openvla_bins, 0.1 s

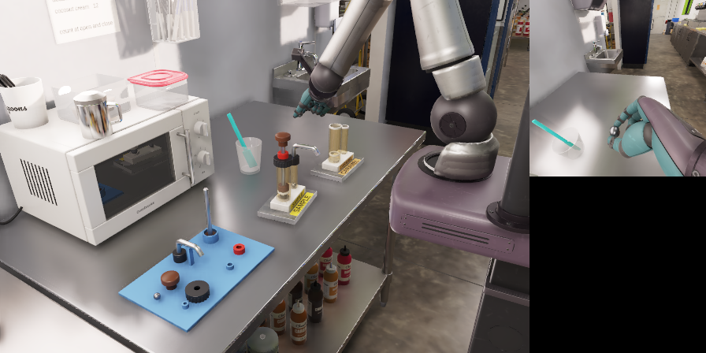R 101 -183 1284, -50 52 69, 59 -39 71, 8, tips 16 31 125, 15 64 126, 6 44 68, -10 41 61, -21 40 55. Base. Camera 660, -3 -89 -46

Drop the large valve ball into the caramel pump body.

143 128 138 129 138 133 0 128 128 128 128 128 128 128 128 128 128 128 128 128 128 128 128 128 128
